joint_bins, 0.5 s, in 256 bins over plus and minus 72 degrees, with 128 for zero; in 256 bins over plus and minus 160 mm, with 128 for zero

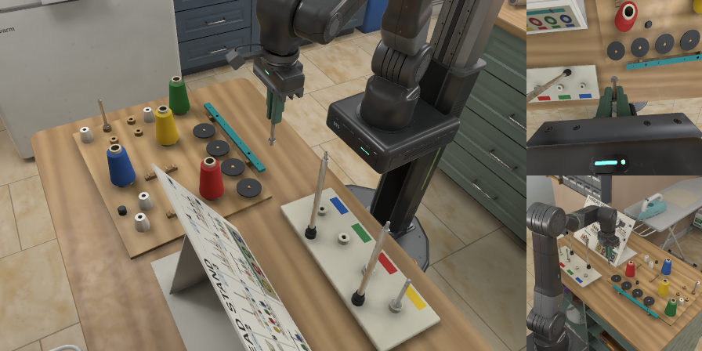R joints -19 22 85 -1 72 22, 504 84 223, 1 -1 -100, -4 -100 1, 7. Torso joints 464. Base. Camera 902 659 764, -38 -58 -72, -86 52 4

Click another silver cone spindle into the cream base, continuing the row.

100 129 135 127 120 158 0 128 128 128 128
